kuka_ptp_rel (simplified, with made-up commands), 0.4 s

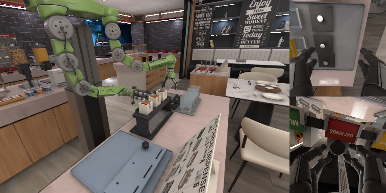R joints -75 -2 6 73 59 91 153, 417 124 197, 100 0 1, 0 97 -25, 56, tips 19 -36 146, 18 36 147, -18 26 145, -18 -26 145. L joints 41 7 36 60 47 -129 6, 437 504 149, 0 0 -100, -100 0 0, 118, tips 18 66 147, 18 -67 147, -18 -67 147, -18 67 147. Torso joints 806. Base. Camera 863 -608 559, -50 77 -39, 85 53 -3

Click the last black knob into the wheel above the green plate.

R: PTP_REL {A1 -0.60, A2 -0.14, A3 0.02, A4 0.08, A5 -0.17, A6 0.75, A7 -0.31}
R: GRIP(58.6)
R: SET_thumb({thumb_x 0.0, thumb_y 1.0, thumb_z 0.0})
R: SET_index({index_x 0.0, index_y -2.5, index_z 0.0})
R: SET_middle({middle_x 0.0, middle_y 2.5, middle_z 0.8})
R: SET_ring({ring_x 0.0, ring_y -1.7, ring_z 0.0})
